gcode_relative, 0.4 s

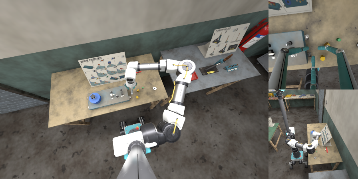R 455 -70 80, 1 1 -100, -59 -81 -1, 38, tips 0 -25 199, 22 13 199, -22 13 199. Base. Camera 118 -19 977, 35 -8 -93, -24 -97 0

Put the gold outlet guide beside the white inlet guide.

G91 G1 X-0.7 Y-52.6 Z-13.9 A-0.1 B0.1 C-4.4 S38.0
